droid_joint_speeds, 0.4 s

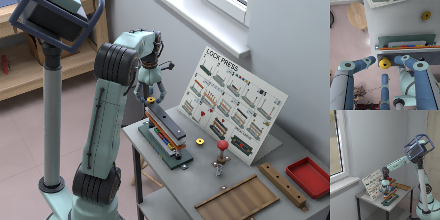R joints -38 5 102 -8 64 169, 340 258 974, 0 0 -100, -61 -79 0, 50, tips 0 -33 146, 29 17 147, -28 16 146. Torso joints 149. Base. Camera -353 -783 1990, 45 61 -65, 81 -59 0

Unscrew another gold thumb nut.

[0.01, 0.03, 0.04, 0.00, -0.07, 0.00, 0.73, 0.000, 0.012, 0.000, -0.008, -0.004, 0.000, 0.008, -0.004, 0.000, 0.000, 0.000, 0.000, 0.000]
